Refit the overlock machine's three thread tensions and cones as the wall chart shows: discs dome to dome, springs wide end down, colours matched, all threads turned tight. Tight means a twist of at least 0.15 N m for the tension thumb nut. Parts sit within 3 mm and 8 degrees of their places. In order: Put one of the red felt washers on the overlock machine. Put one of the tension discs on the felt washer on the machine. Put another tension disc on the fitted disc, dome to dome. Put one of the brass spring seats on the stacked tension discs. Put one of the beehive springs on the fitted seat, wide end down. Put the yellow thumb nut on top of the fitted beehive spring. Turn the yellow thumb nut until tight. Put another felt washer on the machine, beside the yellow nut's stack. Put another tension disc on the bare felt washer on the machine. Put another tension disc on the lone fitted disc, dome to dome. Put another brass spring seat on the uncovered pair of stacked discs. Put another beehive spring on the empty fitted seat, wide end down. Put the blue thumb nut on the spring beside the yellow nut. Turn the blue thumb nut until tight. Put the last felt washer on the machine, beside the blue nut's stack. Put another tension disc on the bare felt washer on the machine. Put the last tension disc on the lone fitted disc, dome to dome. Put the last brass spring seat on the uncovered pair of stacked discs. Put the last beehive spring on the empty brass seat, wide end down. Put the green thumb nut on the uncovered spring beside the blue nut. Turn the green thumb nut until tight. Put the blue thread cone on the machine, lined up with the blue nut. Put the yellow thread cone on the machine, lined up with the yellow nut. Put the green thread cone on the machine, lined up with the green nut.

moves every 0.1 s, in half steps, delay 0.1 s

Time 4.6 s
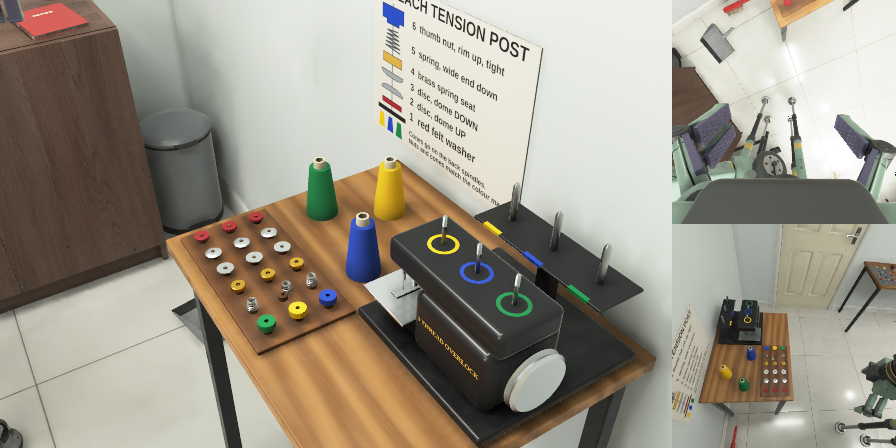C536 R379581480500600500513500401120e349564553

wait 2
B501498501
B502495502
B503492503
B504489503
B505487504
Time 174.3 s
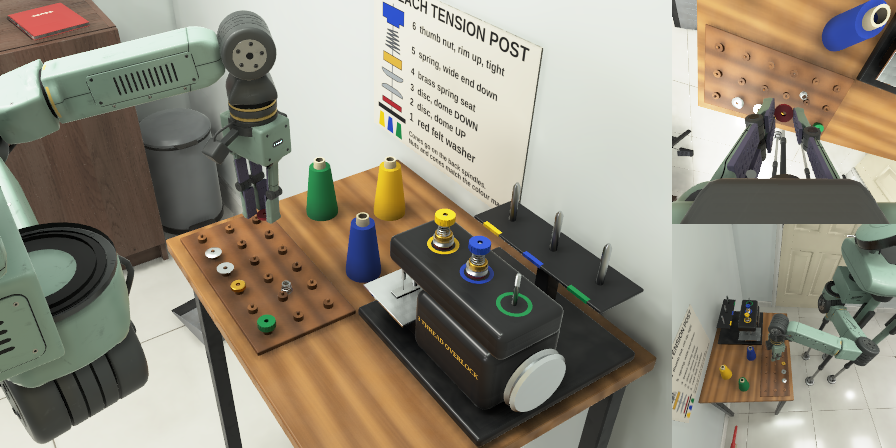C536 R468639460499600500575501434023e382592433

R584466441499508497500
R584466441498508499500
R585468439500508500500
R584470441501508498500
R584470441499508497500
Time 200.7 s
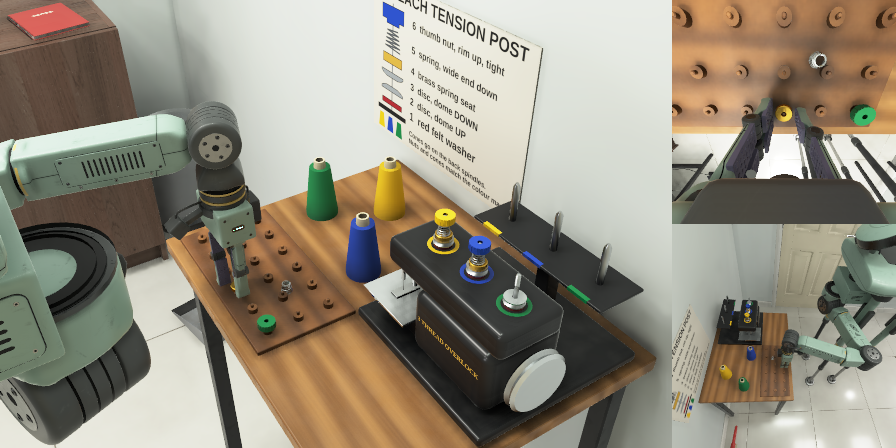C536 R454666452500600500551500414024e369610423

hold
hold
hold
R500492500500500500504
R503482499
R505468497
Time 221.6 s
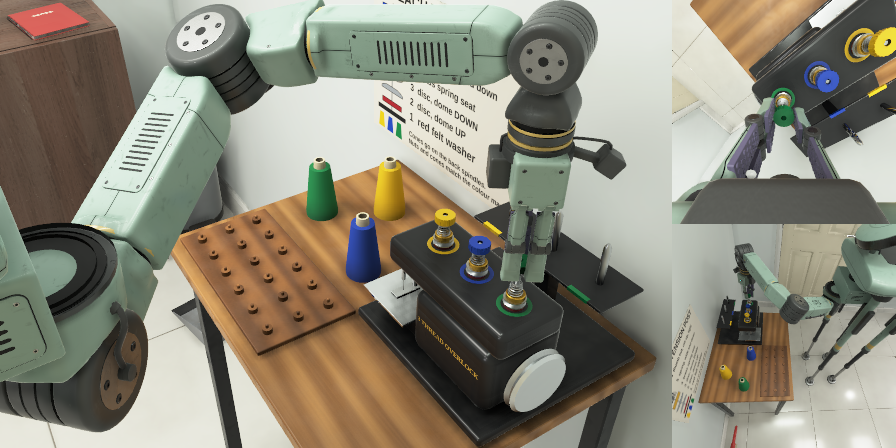C536 R546620405500600500510500600023e462573438

R500512500499470502500
R501516498500462500500e501510504
R500514500501462498500e503522509
R500512500500464500500e502516507
R500508500500466500500
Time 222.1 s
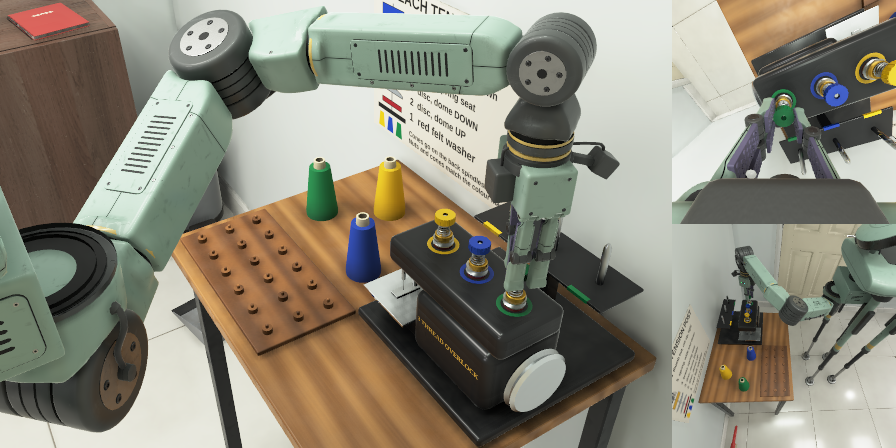C536 R546623405500600500482500598023e463575439

R497504501500478500500
R499502502
hold
hold
R499502502502544501500
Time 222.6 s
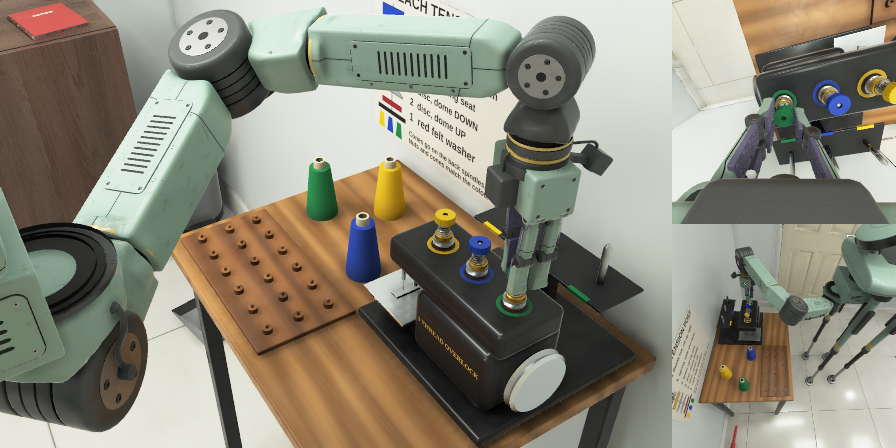C536 R546623405500600500469500595023e462575439

R500502500502590501500
R500502500500610500500
R500502500500612500500
R500502500500614500500
R500502500500614500500e508516502
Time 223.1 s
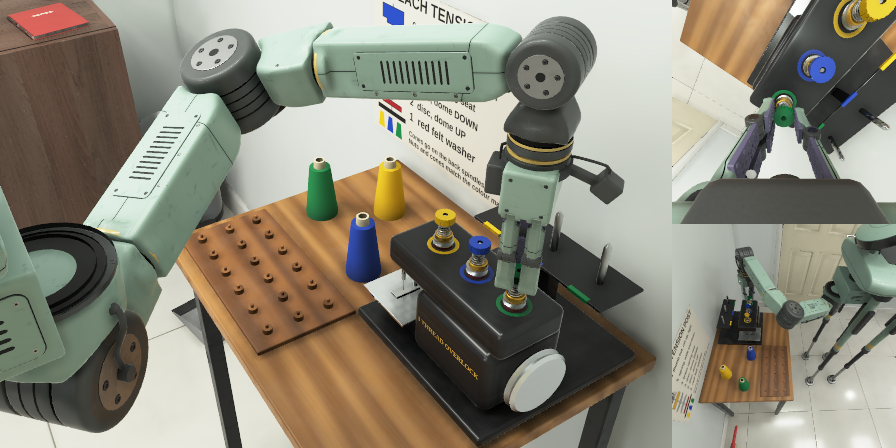C536 R546623405500600500539500592023e465581441

R500502500502610501500e502502501
R500502500502612501500
R501502498500612500500e498496499
R501502498500610500500
R498502499500610500500e502506501
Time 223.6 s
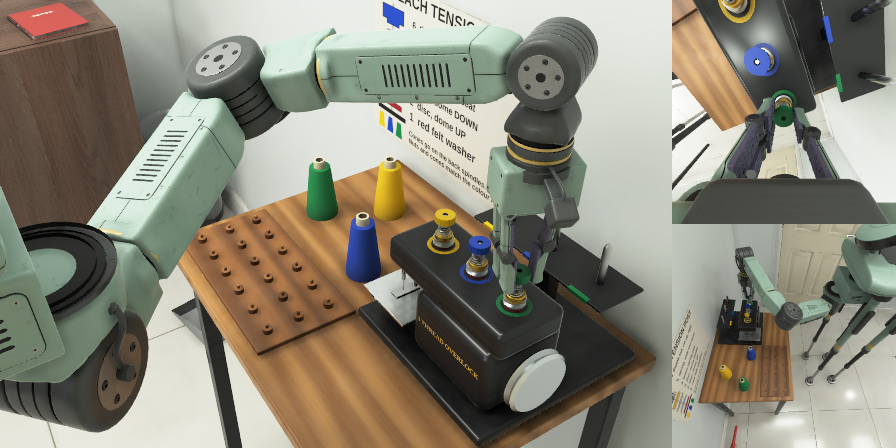C536 R546623405500600500600500504023e466584441

R498502499500612500500e498496499
R498502499500610500500
R498502499500612500500e500500500
R498502499500612500500e498494499
R498502499500610500500
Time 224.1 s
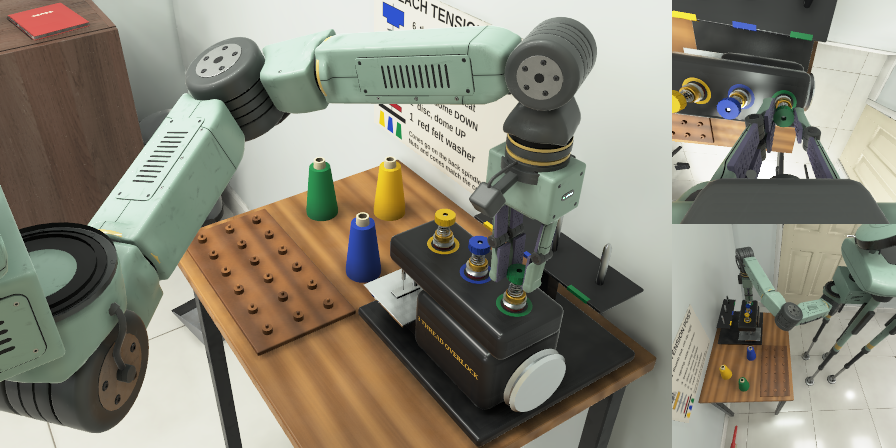C536 R545623405500600500554500416023e465584441

R498502499500610500500
R498502499500604500510
R498502499500568500508
R498502499502524501500
R500500500500464500500
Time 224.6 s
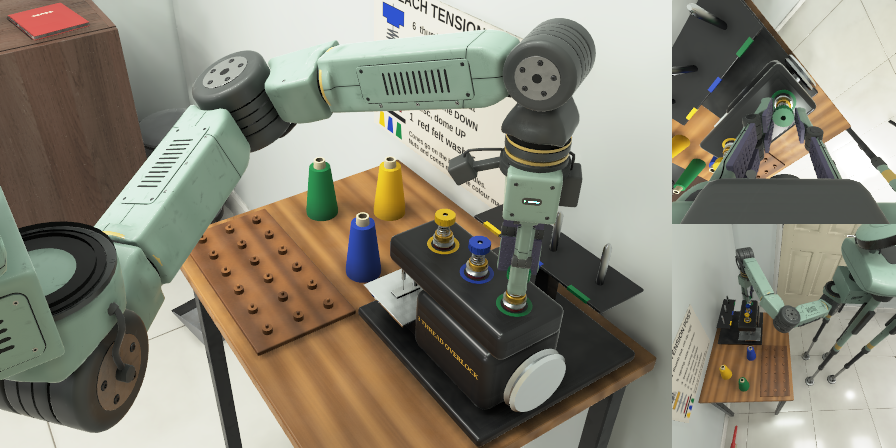C536 R545624405500600500477500403031e467588442

R501498498500414500500
R502498501500392500500
R502500501500386500500
R502500501500388500500e488464492
R500500500498388499500
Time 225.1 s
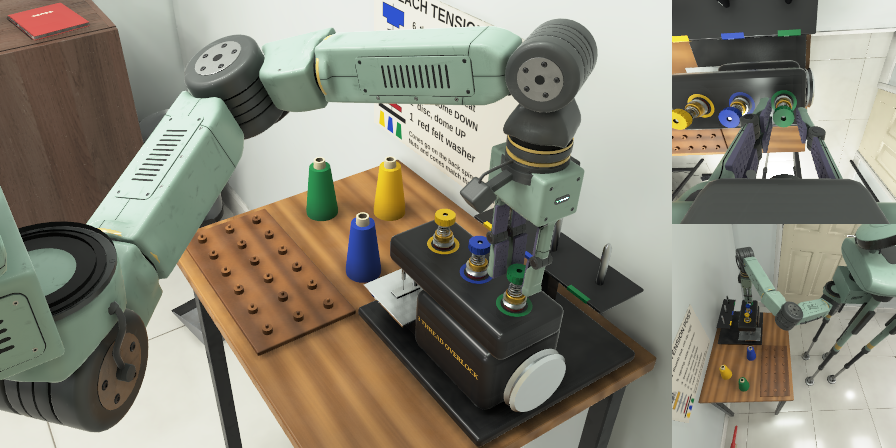C536 R545624405500600500556500417031e465583441

R500498500500386500500
R500500500500388500500
R502500501500388500500e495488496
R502500501498386499500
R502500501498390499500e498498499
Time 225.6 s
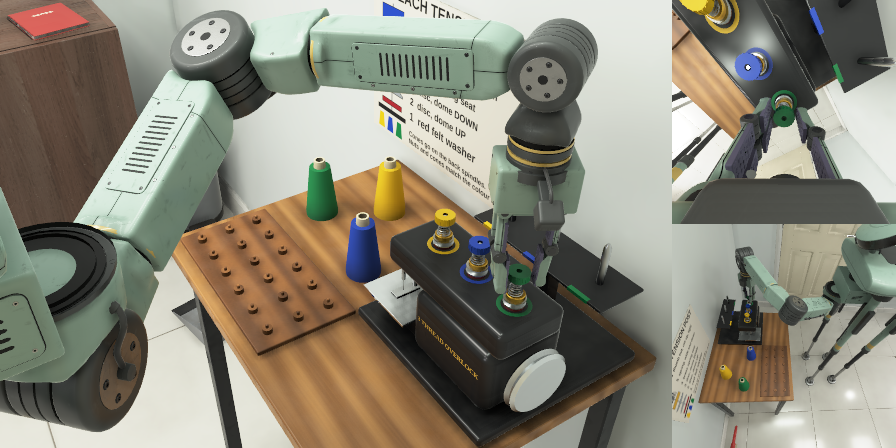C536 R546624405500600500600500496031e463575439

R499498502500386500500e499502502
R499500502500388500500e501508503
R500500500500386500500e500502500
R500500500500388500500e499494497
R499500502500390500500e500500500
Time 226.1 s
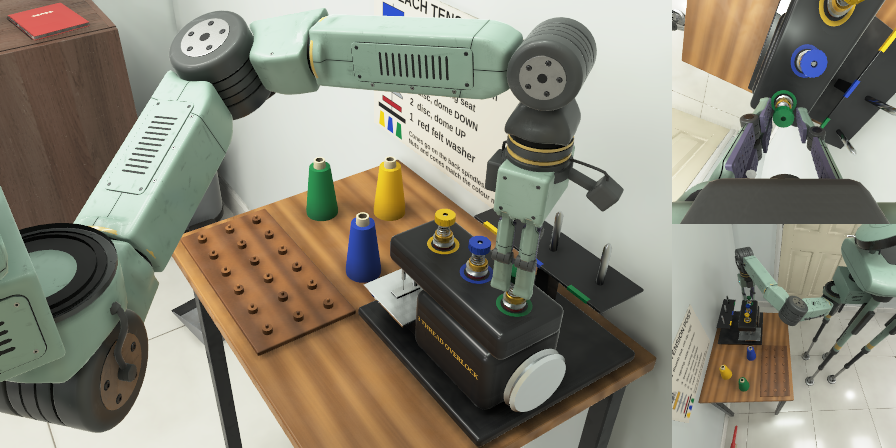C536 R546624405500600500545500589031e463575439

R497500501500390500500e499502502
R497502501500388500500e501506503
R500500500500388500500
R500500500500386500500e500502500
R498498499500388500500e500500500
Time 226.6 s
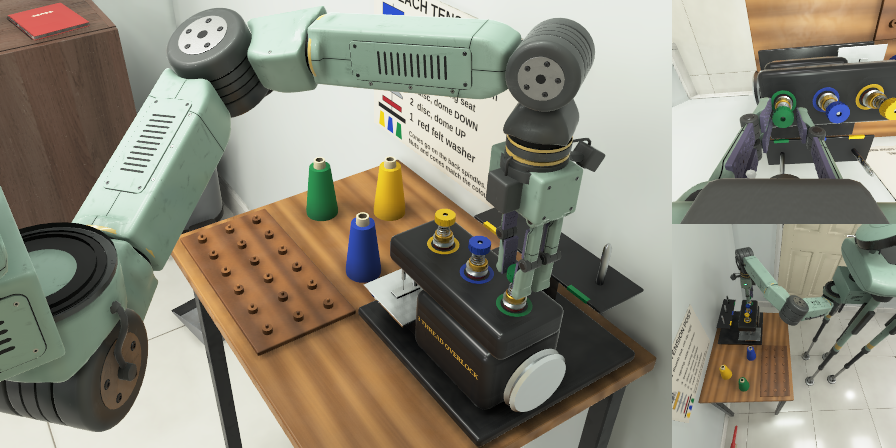C536 R545624405500600500455500589031e462575439

R498502499500388500500e503508503
R500500500500386500500e500498500
R500500500500386500500e500500500
R500500500500388500500e498498499
R499500497500388500500
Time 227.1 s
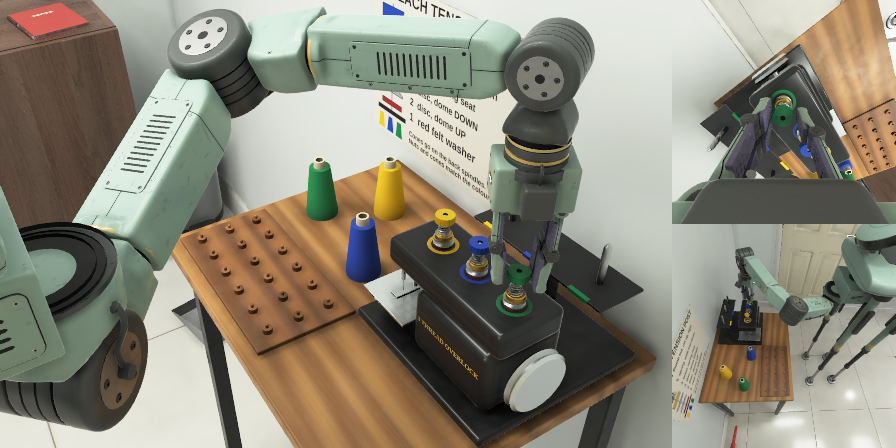C536 R545624405500600500400500496031e462575439

R499500497500388500500e495488496
R498500499500394500486e498498499
R500500500498430499500
R500500500498468499500
hold
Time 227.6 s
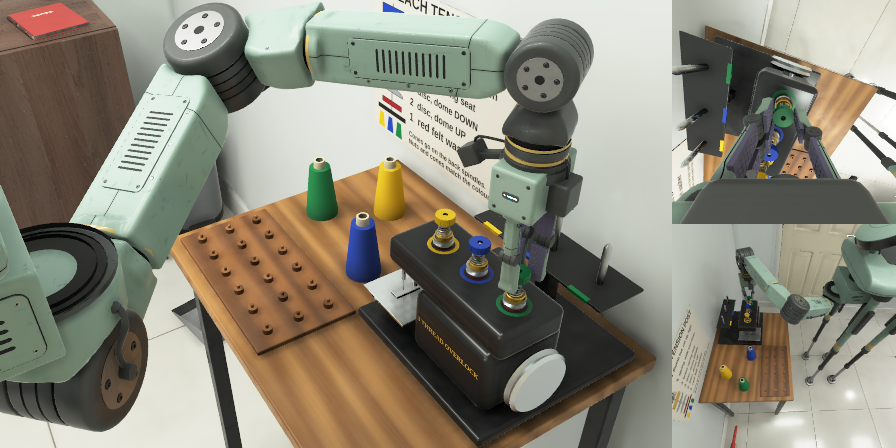C536 R545624405500600500434500425026e462573438

hold
R498498499500548500500
R498498499502594501500
R498498499502614501500e515540513
R498498499500616500500
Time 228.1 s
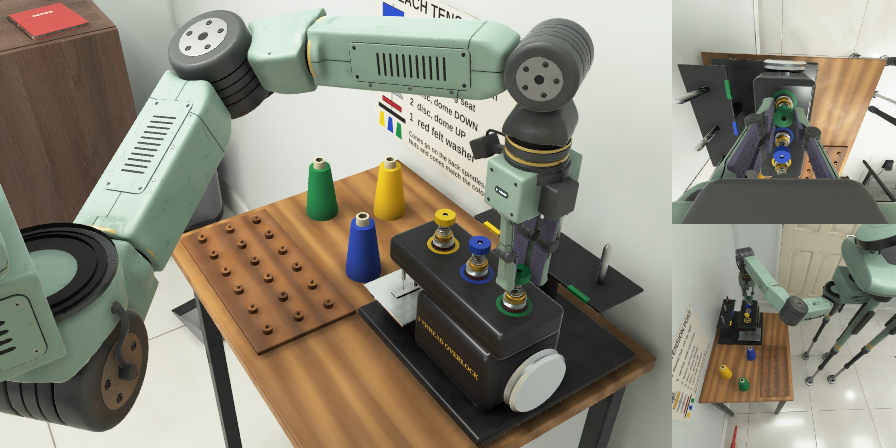C536 R545624405500600500411500455024e462575439

R498498499499614502500
R498498499500614500500
R498498499500616500500e505516504
R500498500500616500500e502504501
R500498500500616500500
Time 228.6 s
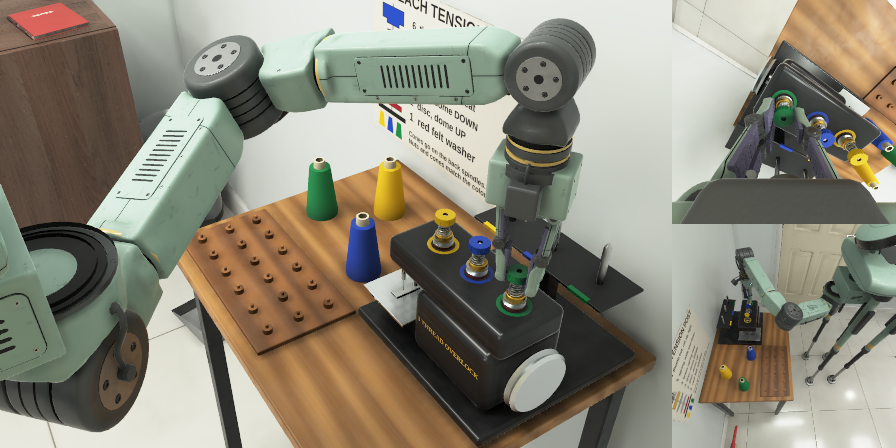C536 R546624405500600500416500554024e465583441

R500498500500614500500e501498498
R500498500502612501500
R500498500502614501500e502504501
R500498500500612500500e498494499
R500500500500610500500
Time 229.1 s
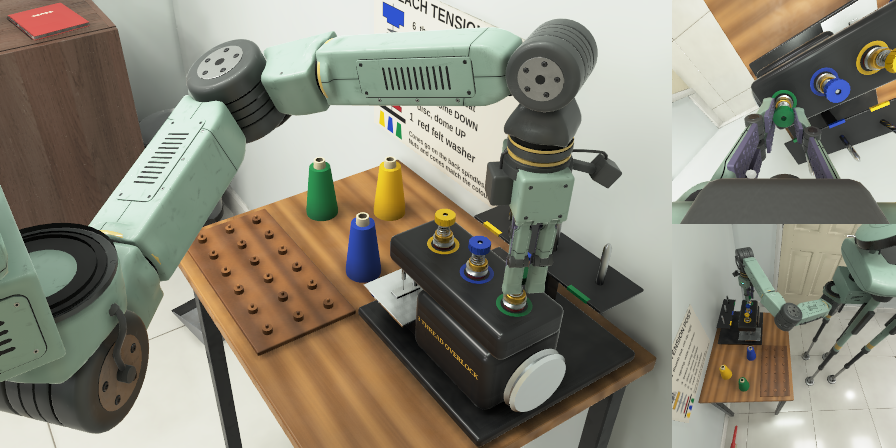C536 R546624405500600500495500600024e466585441

R500498500500612500500e500500500
R500498500500614500500e501494498
R500498500502612501500e500500500
R500498500502614501500e499492497
R500498500500612500500
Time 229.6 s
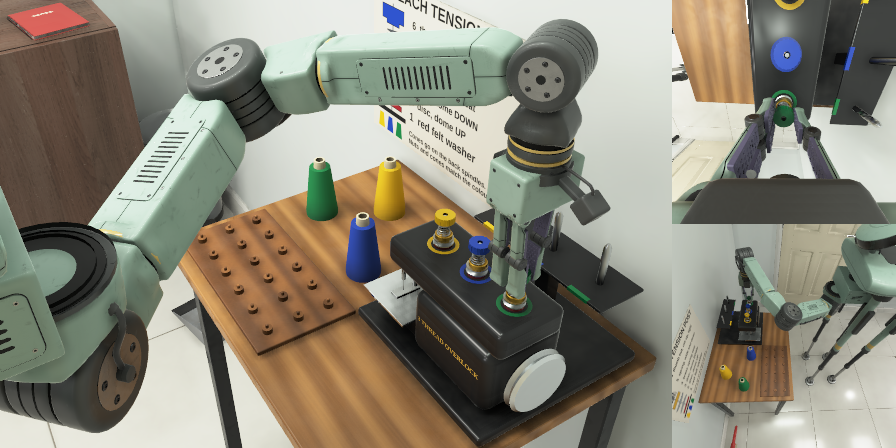C536 R546624405500600500589500546024e466584441

R500500500500612500500e498498499
R500498500500614500500e498494499
R500498500501610498500
R500498500501612498500e498496499
R498498499500612500500
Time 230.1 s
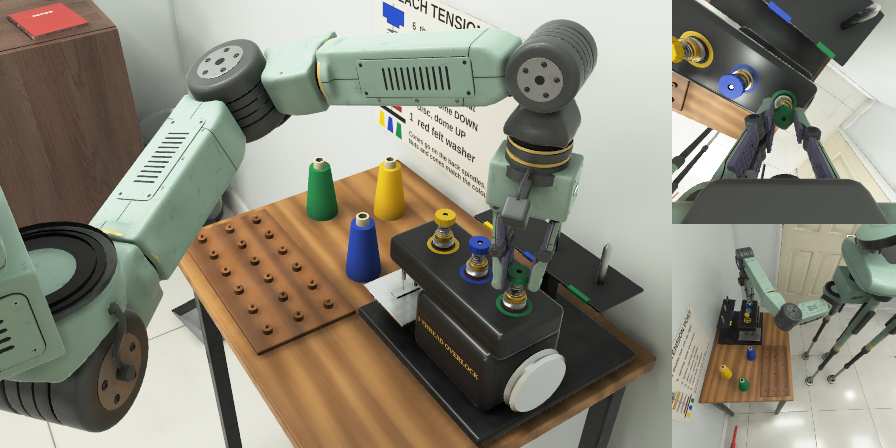C536 R545624405500600500585500447024e466585442

R498500499500612500500e499506502
R498500499500614500500e496492499
R498500499500612500500
R498498499500604500510
R498498499500568500508
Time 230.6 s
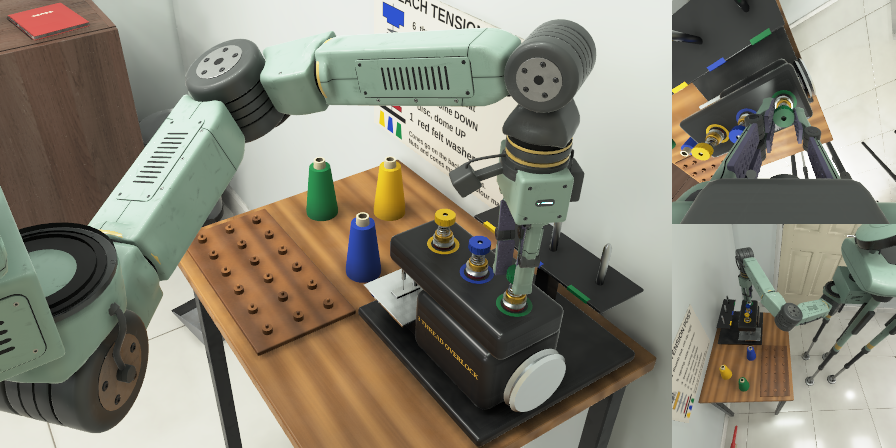C536 R545624405500600500507500400024e465585442

R500500500500524500500
R500502500500464500500
R501502498500414500500
R501498498500390500500e487466494
R502498501500386500500
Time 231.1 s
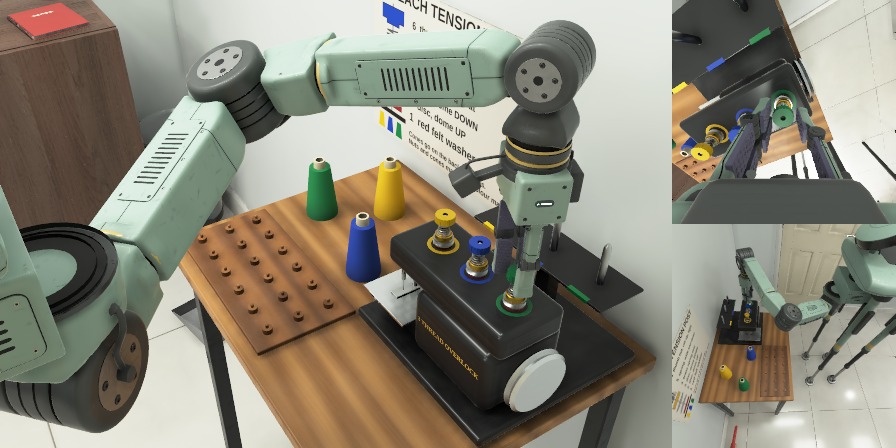C536 R545624405500600500517500401032e466585442

R502500501500388500500
R502500501500386500500
R500500500500388500500
R500500500500388500500e493486496
R502500501500390500500
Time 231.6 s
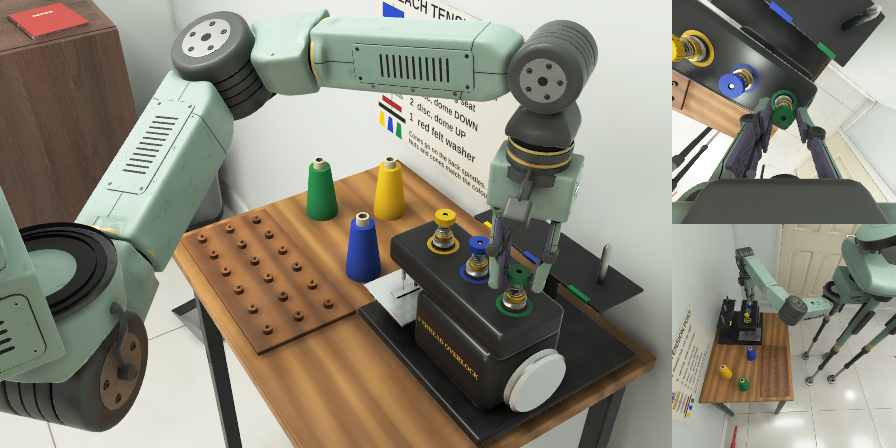C536 R545624405500600500594500466032e463576439

R501500503498388499500e501506503
R499498502501390498500
R499500502500390500500e499502502
R500500500500388500500e502504501
R500502500500390500500e501508503
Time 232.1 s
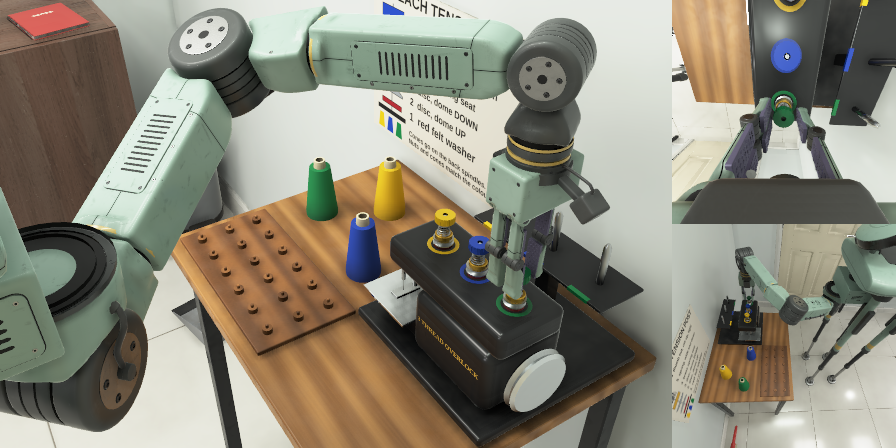C536 R546624405500600500583500555032e463575439

R499500502500388500500e502502501
R500498500500388500500e498494499
R500500500500388500500e500500500
R499500502500386500500e498500499
R499500502500388500500e499506502
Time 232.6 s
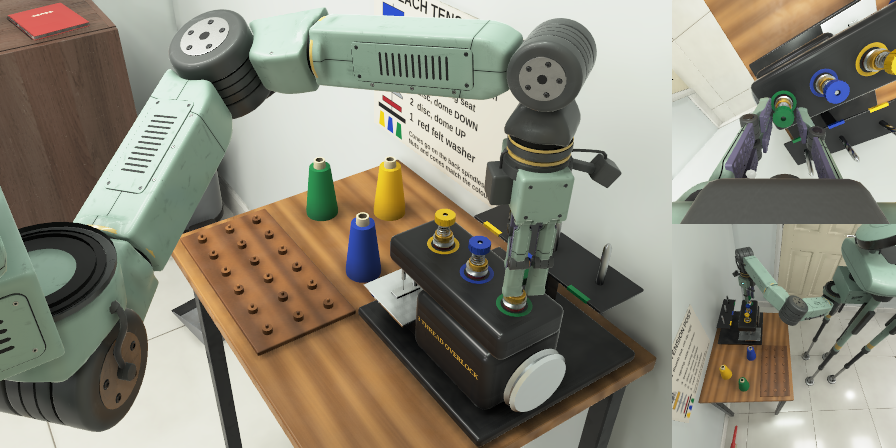C536 R546624405500600500484500599032e463575439

R498500499500388500500
R499500497500388500500e499502502
R498500499500386500500e497500501
R500502500500386500500e501508504
R500500500500386500500e498498499
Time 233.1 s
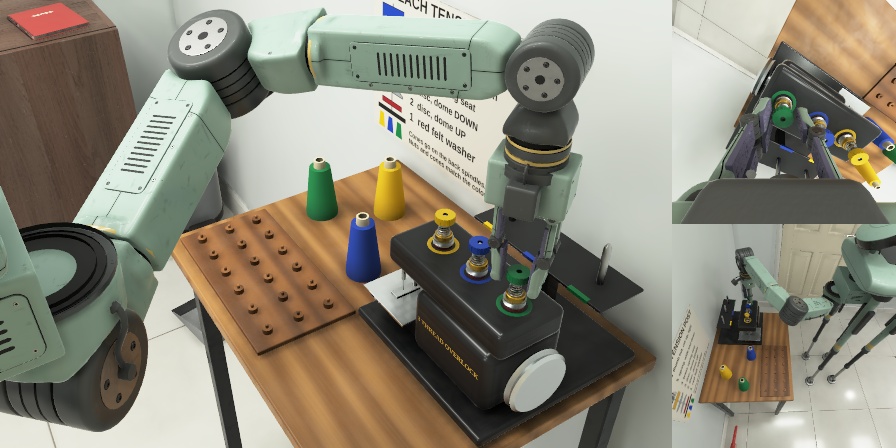C536 R545624405500600500407500537032e462575439

R498500499500386500500e500500500
R498500499500388500500e498498499
R501500498500388500500
R501500498500394500486
R500498500500432500500
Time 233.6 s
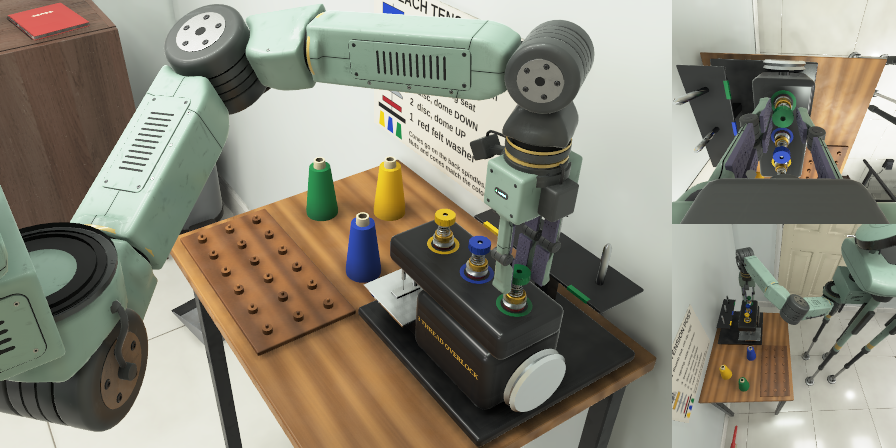C536 R545624405500600500421500438032e462573438

R499498502500470500500
R498500499498492499500
hold
hold
R498500499499546502500e508522509
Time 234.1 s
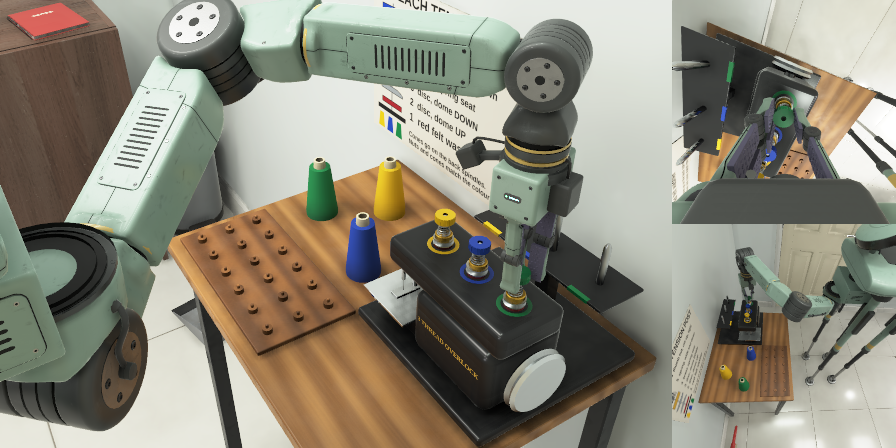C536 R545624405501600500437500422023e461570437

R497500501502594501500
R497500501500612500500
R497500501500612500500
R497500501500612500500
R499500502502614501500e516540509
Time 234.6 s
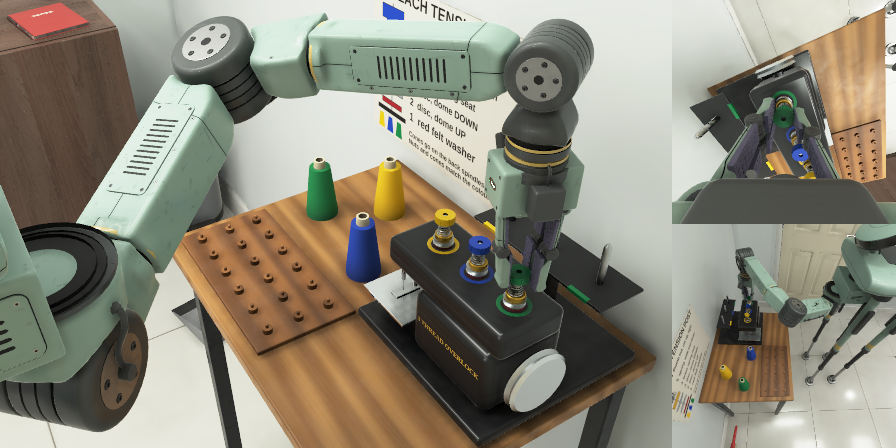C536 R545624405501600500400501494023e463577440

R499500502502616501500
R499500502500616500500e505516504
R499500502500612500500e500500500
R499500502500614500500
R500500500500614500500e503498499
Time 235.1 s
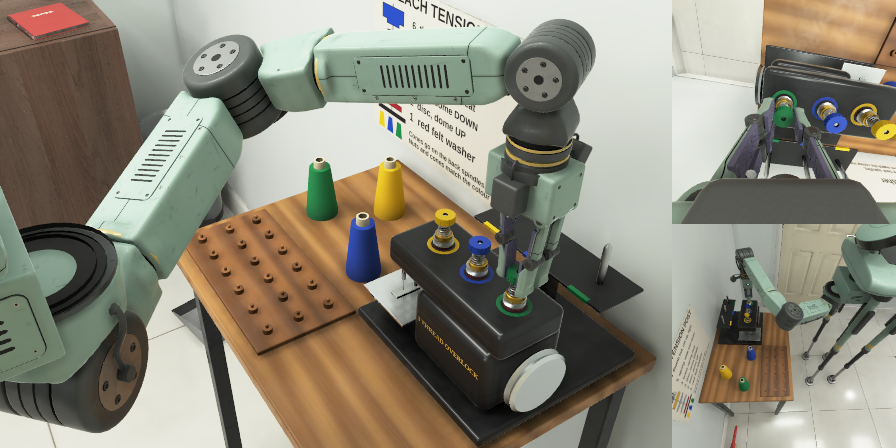C536 R546624405500600500445500584023e465583441

R500500500502610501500
R500500500502614501500e502504501
R500500500500614500500e501496498
R500500500500612500500
R500500500500614500500e503498499
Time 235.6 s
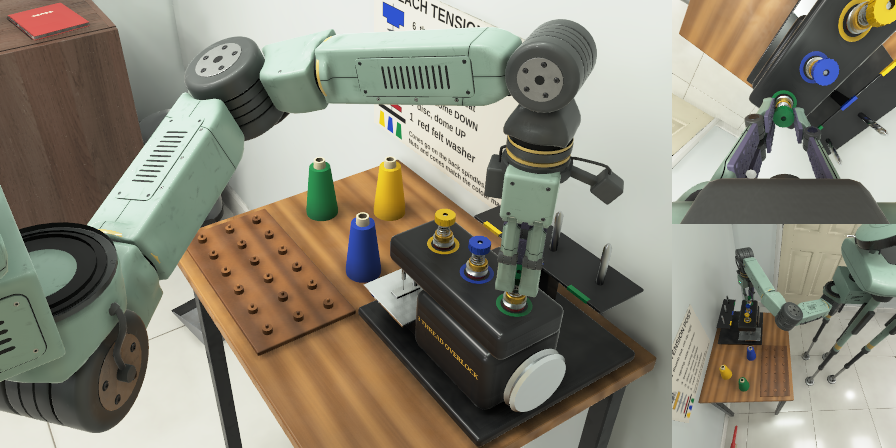C536 R546624405500600500534500594023e465584441

R500500500500614500500e501494498
R500500500500612500500
R500500500500612500500e501496498
R500500500500612500500
R498500499502610501500e502504501
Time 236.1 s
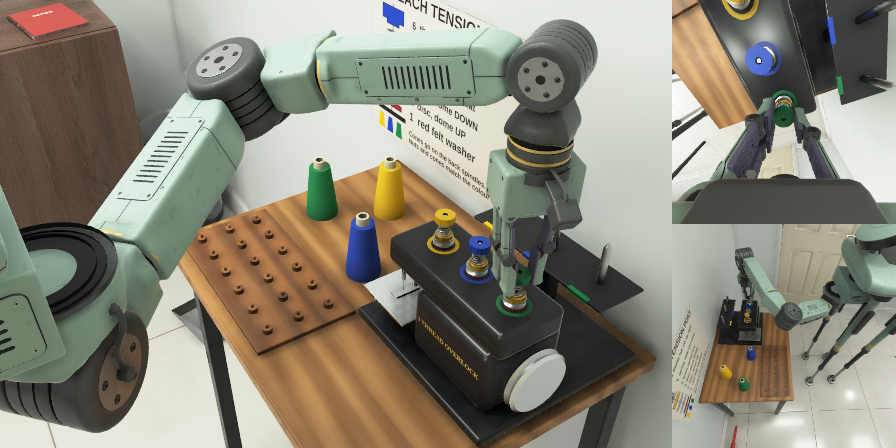C536 R546624405500600499599500517023e466584441

R498500499500610500500e498494499
R498500499500612500500
R498500499500610500500e496492499
R498500499500614500500
R498500499500614500500e504510501
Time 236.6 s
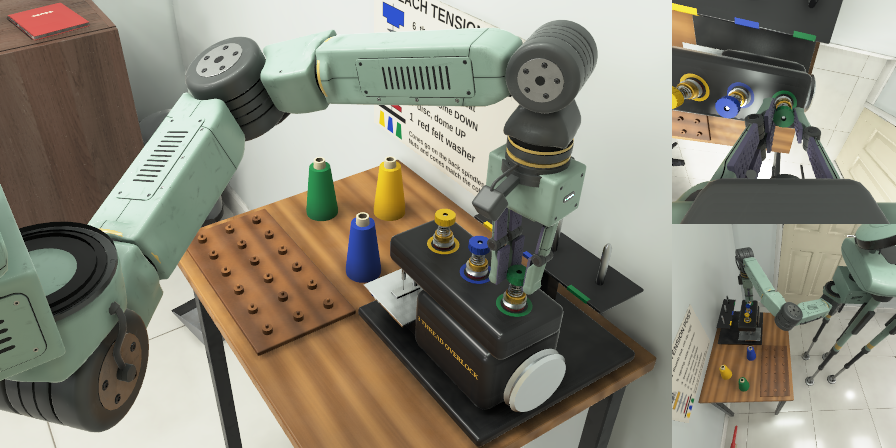C536 R545624405500600500557500418023e466584441

R498500499500612500500
R498500499500606500510e497500501
R498500499500570500508
R498500499500524500500e496490499
R500500500500464500500
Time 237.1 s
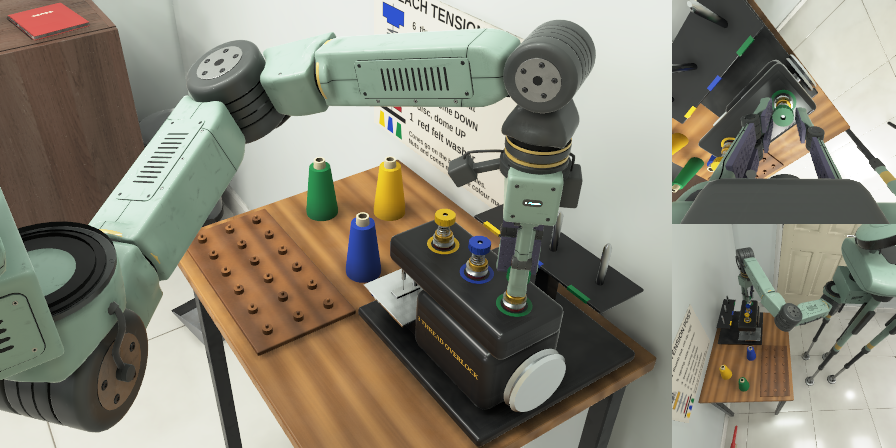C536 R545624405500600500479500402031e466585442

R502500501500414500500
R501500498500392500500
R502500501500388500500
R502500501500388500500
R502498501500388500500
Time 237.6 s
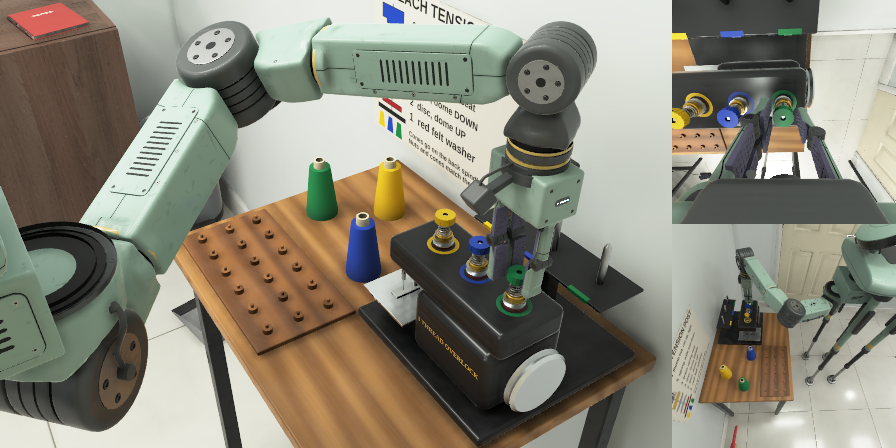C536 R545624405500600500557500418032e464579440

R500498500500388500500e495488496
R500500500501388498500e496496499
R502502501501388498500e499506502
R502500501498388499500
R502500501498388499500e501506503
